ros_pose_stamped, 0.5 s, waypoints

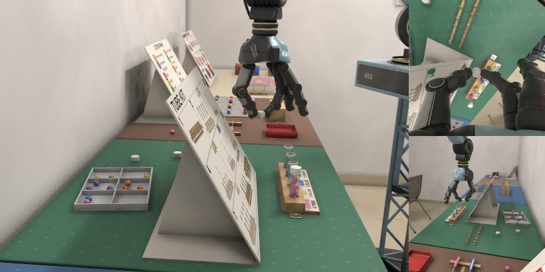R 565 56 164, -1 -1 -100, -100 0 1, 16, tips 0 -22 175, 30 95 176, 0 17 177, -30 99 175. Base. Camera 1054 1055 402, -31 -91 -27, -95 32 1
pose: {position: {x: 0.5647, y: 0.0557, z: 0.1637}, orientation: {x: 0.706, y: -0.708, z: 0.002, w: 0.008}}
gripper: {position: 0.0162}
thumb: {thumb_x: 0.0000, thumb_y: -0.0220, thumb_z: 0.1751}
index: {index_x: 0.0303, index_y: 0.0949, index_z: 0.1760}
middle: {middle_x: 0.0000, middle_y: 0.0174, middle_z: 0.1775}
ring: {ring_x: -0.0303, ring_y: 0.0987, ring_z: 0.1750}
base: {forward: 0.0000, left: 0.0000, turn_left: 0.000}

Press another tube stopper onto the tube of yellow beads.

pose: {position: {x: 0.5570, y: 0.1905, z: 0.1386}, orientation: {x: 0.707, y: -0.708, z: -0.005, w: 0.009}}
gripper: {position: 0.0016}
thumb: {thumb_x: 0.0000, thumb_y: -0.0093, thumb_z: 0.1704}
index: {index_x: 0.0303, index_y: 0.0947, index_z: 0.1761}
middle: {middle_x: 0.0000, middle_y: -0.0025, middle_z: 0.1695}
ring: {ring_x: -0.0303, ring_y: 0.0984, ring_z: 0.1752}
base: {forward: 0.0002, left: 0.0000, turn_left: 0.000}
